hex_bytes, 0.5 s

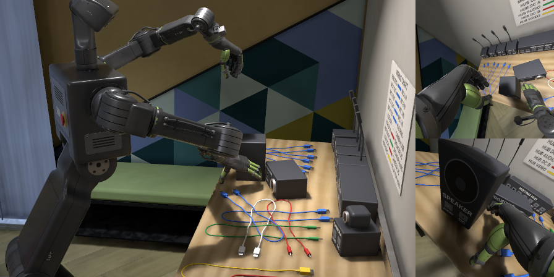R 118 770 1639, 11 96 27, 98 -14 12, 96, tips 15 -22 118, 21 116 119, 4 117 119, -12 117 116, -28 114 95. L 82 384 1694, 0 100 0, -89 0 -46, 20, tips 15 -29 125, 21 -64 125, 4 -64 125, -12 -65 122, -28 -67 109. Base. Camera 794, 0 35 94, 100 0 0

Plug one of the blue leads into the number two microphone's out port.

8D686E83E84683370E0008008008007FD7FF7F080080080080080080080080080081180B7FB8057FB800CA18008008008008008008008008008008008008008008008008007FD
